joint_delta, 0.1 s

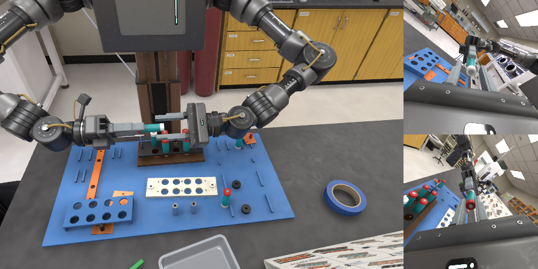R joints 64 45 -90 103 0 31 4, 503 -49 213, 1 100 0, 50 0 87, 20. L joints 68 38 -96 101 5 27 -84, 504 2 213, -1 -100 0, -87 1 50, 41. Torso joints 839. Base. Camera 1005 12 662, -71 14 -69, 15 99 5

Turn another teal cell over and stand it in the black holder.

R500500500500500500500481 L500501500501500500500460 B500500500
